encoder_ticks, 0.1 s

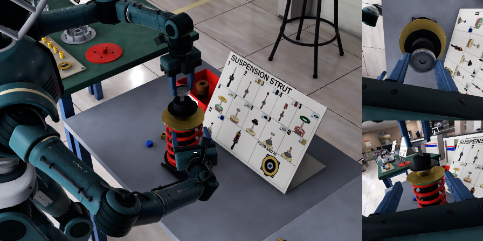R joints 59 55 -87 85 3 53 -121, 482 -132 995, 14 99 1, 99 -14 0, 80. L joints 90 9 -81 74 87 -100 -10, 502 -1 1061, -1 1 -100, 96 26 0, 47. Torso joints 445. Base. Camera 147 -1304 2022, 20 75 -63, 96 -29 -4
2718,2675,1054,3019,2085,2653,672,80,3072,2149,1130,2890,3043,915,1937,47,445,0,0,2048

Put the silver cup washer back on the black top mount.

2718,2675,1054,3019,2085,2653,672,80,3066,2150,1127,2893,3038,920,1938,37,445,0,0,2048
